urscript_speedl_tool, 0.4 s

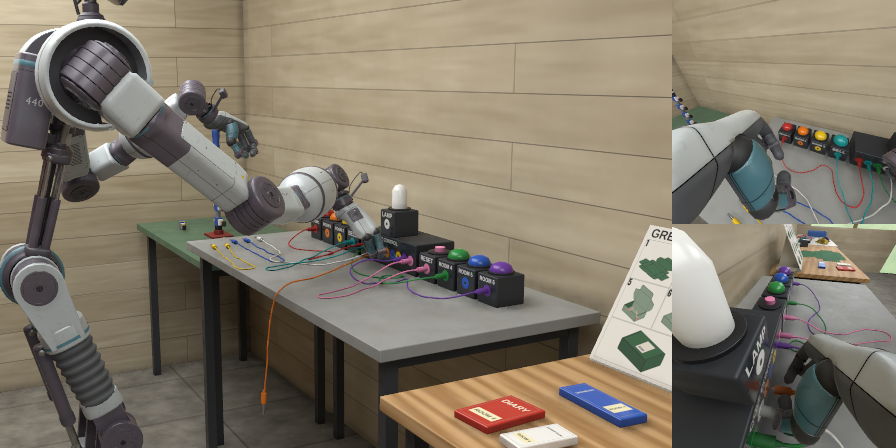R 116 517 2396, 34 88 32, 33 21 -92, 10, tips 24 37 133, 26 80 135, 8 54 85. L -264 250 2573, 43 89 -17, -39 1 -92, 10, tips 25 -37 133, 26 -80 135, 9 -55 93. Base. Camera 553, 0 17 98, 100 1 0

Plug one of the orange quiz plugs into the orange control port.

speedl(in_tool([-0.035, 0.006, -0.008, 0.00, 0.00, 0.00]), a=5) # right
rq_move(232) # right
set_thumb([0.000, 0.001, 0.000]) # right
set_index([0.000, 0.000, 0.000]) # right
set_middle([0.000, 0.002, 0.010]) # right
speedl(in_tool([0.000, 0.000, 0.000, 0.00, 0.00, 0.00]), a=5) # left
rq_move(234) # left
set_thumb([0.000, 0.000, 0.000]) # left
set_index([0.000, 0.000, 0.000]) # left
set_middle([0.000, 0.000, 0.000]) # left
set_base([0.000, 0.000, 0.000])
